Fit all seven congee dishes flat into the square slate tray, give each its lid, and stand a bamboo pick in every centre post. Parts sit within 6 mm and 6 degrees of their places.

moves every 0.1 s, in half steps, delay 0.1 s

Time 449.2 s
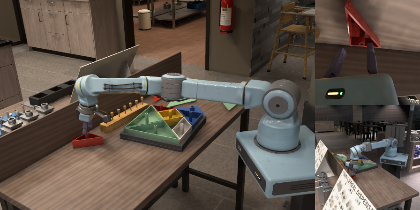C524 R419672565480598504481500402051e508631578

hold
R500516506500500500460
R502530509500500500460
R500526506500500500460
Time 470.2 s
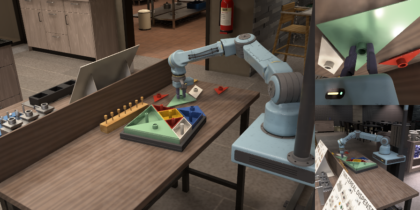C524 R519684670501600500410501457023e598616662

R492452485
R475438457500502500500
R458438430500504500500e460452480
R447448410500504500500
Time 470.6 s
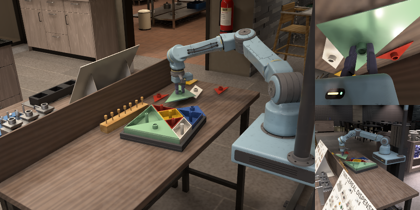C524 R517675665500600500409500458023e596609660

R441460400500506500500
R439468393500506500500e431462464
R439474393500506500500e428470461
R439482393498506499500e425476458
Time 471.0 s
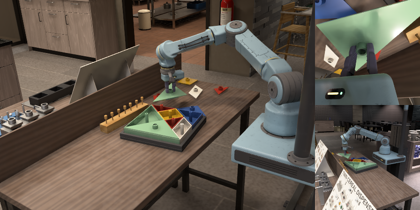C524 R504665644500600501407501462022e582599654

R437486393498504499500e422482453
R437492393500504500500e421488448
R439498393500506500500e420492444
R443504401500506500500e426500446
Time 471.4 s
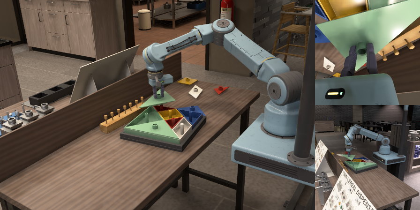C524 R489662621501600500406501466022e565595643

R449512415500504500500
R464520438
R481522463499502502500
R493514488
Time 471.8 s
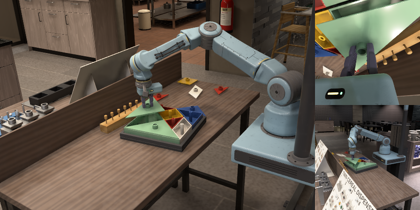C524 R478665602501600500405501469023e550596633

R499504498
hold
R500498500
hold
R500502500
